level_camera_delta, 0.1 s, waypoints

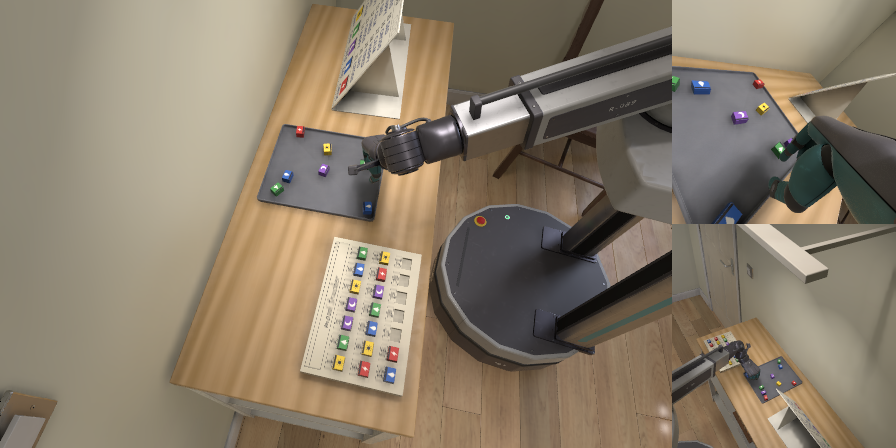R 91 786 585, 0 100 -1, -20 1 98, 10, tips 15 27 121, 15 68 123, 6 36 87, -9 31 78, -18 32 70. Base. Camera 855, 1 87 49, 100 -1 0

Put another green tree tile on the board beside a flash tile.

R496513539501516500501t500500500i500500500m500500500r500500500l500500500 B499500500
